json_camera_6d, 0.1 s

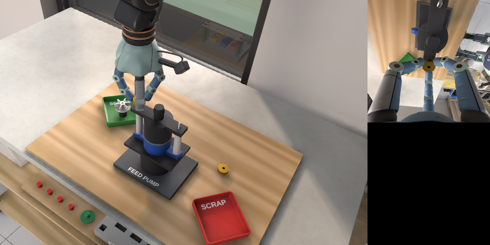R -95 -51 718, -9 70 71, -80 38 -47, 22, tips 0 -19 146, 17 10 146, -17 9 146. Camera 689, 9 -70 -71
{"arm": {"position": [-0.095, -0.051, 0.718], "rotation": [0.596, 0.609, -0.524, -0.798, 0.378, -0.469], "gripper": 0.022, "thumb": [0.000, -0.019, 0.146], "index": [0.017, 0.010, 0.146], "middle": [-0.017, 0.009, 0.146]}}

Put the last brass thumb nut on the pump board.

{"arm": {"position": [-0.097, -0.063, 0.705], "rotation": [0.562, 0.624, -0.543, -0.822, 0.353, -0.446], "gripper": 0.007, "thumb": [0.000, -0.011, 0.143], "index": [0.006, 0.004, 0.141], "middle": [-0.007, 0.004, 0.141]}}
